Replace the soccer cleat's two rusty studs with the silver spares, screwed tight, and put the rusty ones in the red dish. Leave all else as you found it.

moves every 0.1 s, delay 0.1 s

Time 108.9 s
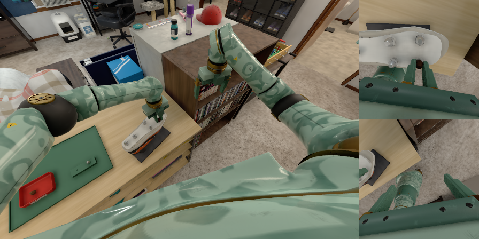C556 R534604352500600500595500530110e586579313 L474640343501600500571499571015e432558291

L500500500500470500500
L500500500500479500513
L500500500500489500500
hold
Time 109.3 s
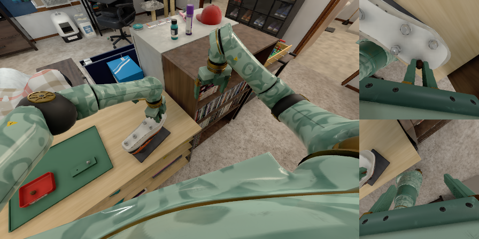C556 R534604352500600500595500530110e586579313 L474640343501600500531500595024e432557291

hold
hold
hold
L500499500500523500500
L500499500500545500500e499502499
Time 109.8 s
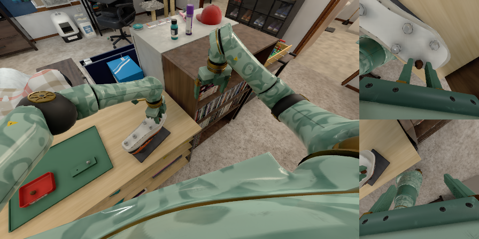C556 R534604352500600500595500530110e586579313 L474640343501600500528500596028e432557291

L500500499500555500500
L500499499500555500500
L500499499500555500500
L500500499500555500500
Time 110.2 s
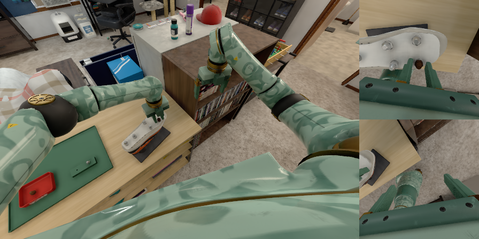C556 R534604352500600500595500530110e586579313 L474640343500600500589500545028e432558290

L500500500500555500500e500503498
L500500500500555500500
L501499500500556500500
L500500499500556500500
